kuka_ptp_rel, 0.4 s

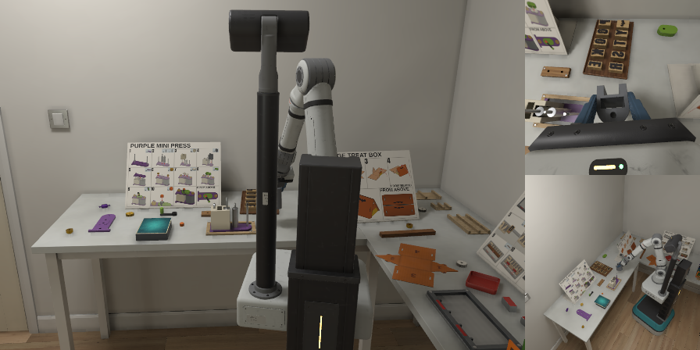R joints -25 12 135 -155 4 -22, 508 201 154, 57 23 -79, 37 -93 0, 53. Torso joints 443. Base. Camera -1060 16 711, 94 14 -30, 15 -99 1

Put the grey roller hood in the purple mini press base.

PTP_REL {A1 0.48, A2 -3.10, A3 -0.56, A4 30.40, A5 -6.17, A6 -36.27}
GRIP(43.2)
